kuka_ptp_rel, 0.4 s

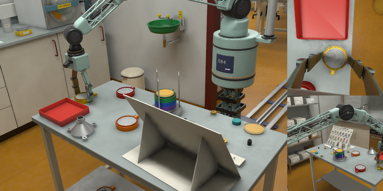R joints 24 67 56 0 57 -17, 973 -421 33, -1 0 -100, -12 -99 0, 125. Torso joints 154. Base. Camera 1877 890 756, -66 -62 -44, -66 75 -6

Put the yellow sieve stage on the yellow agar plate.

PTP_REL {A1 0.00, A2 0.15, A3 0.03, A4 0.00, A5 -0.21, A6 -0.04}
GRIP(101.4)
